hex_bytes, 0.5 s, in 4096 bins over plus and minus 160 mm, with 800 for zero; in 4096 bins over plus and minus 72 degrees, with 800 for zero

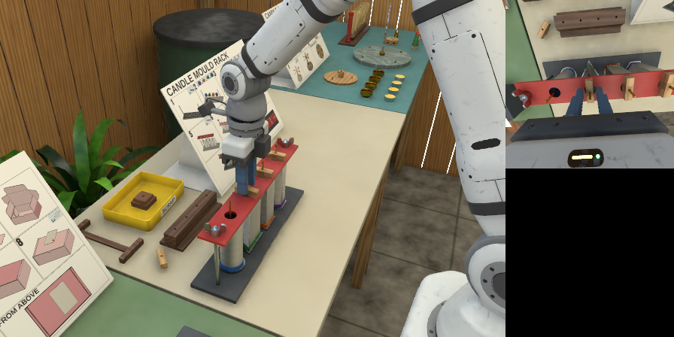R -9 519 733, 1 100 0, 42 0 91, 25. Base. Camera 686, 0 55 84, 100 -1 0

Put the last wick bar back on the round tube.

9AA6823FE7F57FB942BB1800800800
